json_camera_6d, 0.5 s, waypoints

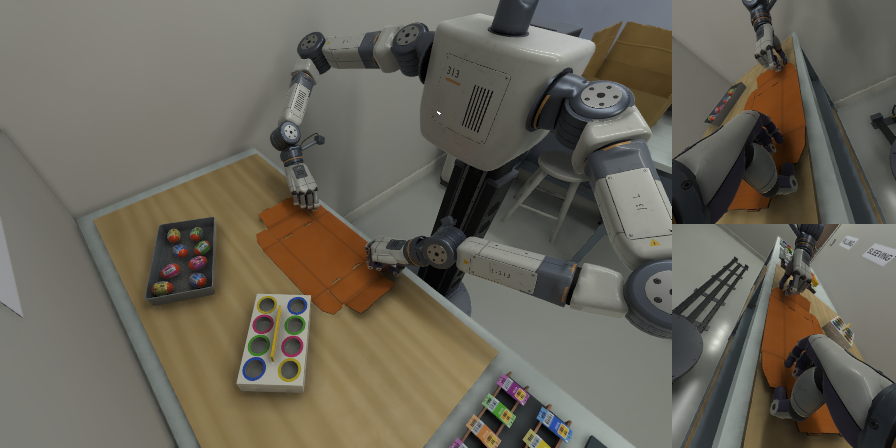R -80 -51 981, 5 79 61, 44 53 -72, 18, tips 16 22 109, 17 67 107, 6 43 74, -10 40 66, -21 39 60. L 117 109 831, -14 63 76, 82 50 -26, 18, tips 16 -22 109, 17 -67 107, 6 -43 74, -10 -40 66, -21 -39 59. Base. Camera 688, 2 -70 -71
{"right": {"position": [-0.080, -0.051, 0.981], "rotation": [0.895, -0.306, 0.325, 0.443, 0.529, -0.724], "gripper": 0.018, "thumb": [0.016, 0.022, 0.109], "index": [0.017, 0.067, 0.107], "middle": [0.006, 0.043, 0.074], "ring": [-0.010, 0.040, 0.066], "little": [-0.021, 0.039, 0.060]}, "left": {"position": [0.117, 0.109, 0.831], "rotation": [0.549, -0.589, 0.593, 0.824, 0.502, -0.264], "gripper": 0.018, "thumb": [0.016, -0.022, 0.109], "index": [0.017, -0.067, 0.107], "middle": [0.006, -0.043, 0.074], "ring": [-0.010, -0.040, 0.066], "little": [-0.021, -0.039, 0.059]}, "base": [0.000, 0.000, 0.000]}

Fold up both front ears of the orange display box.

{"right": {"position": [-0.059, -0.058, 0.940], "rotation": [0.895, -0.308, 0.323, 0.443, 0.524, -0.728], "gripper": 0.010, "thumb": [0.019, 0.031, 0.103], "index": [0.017, 0.067, 0.107], "middle": [0.006, 0.043, 0.074], "ring": [-0.010, 0.040, 0.066], "little": [-0.022, 0.039, 0.059]}, "left": {"position": [0.096, 0.069, 0.821], "rotation": [0.548, -0.589, 0.594, 0.823, 0.506, -0.257], "gripper": 0.010, "thumb": [0.019, -0.031, 0.104], "index": [0.017, -0.067, 0.107], "middle": [0.006, -0.043, 0.075], "ring": [-0.010, -0.040, 0.067], "little": [-0.021, -0.040, 0.060]}, "base": [0.000, 0.000, 0.000]}
